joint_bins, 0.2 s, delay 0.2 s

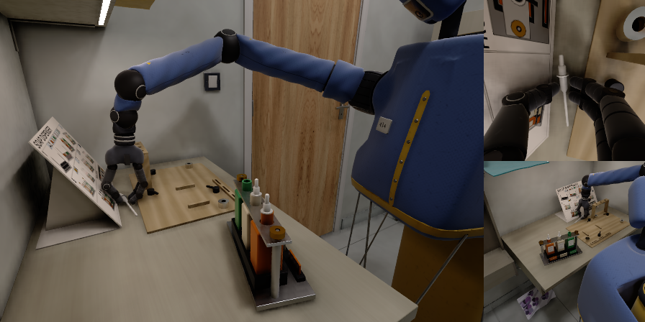R joints 112 27 -125 81 -61 19 -56, 939 -207 24, 10 5 -99, -92 -36 -12, 16, tips 0 -20 177, 15 18 178, -15 19 178. Torso joints 556. Base. Camera 701 615 401, -17 -93 -31, -98 18 0

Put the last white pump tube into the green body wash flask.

128 125 127 124 125 132 126 6 128 128 128 128 125 128 128 129 128 128 128 128 128
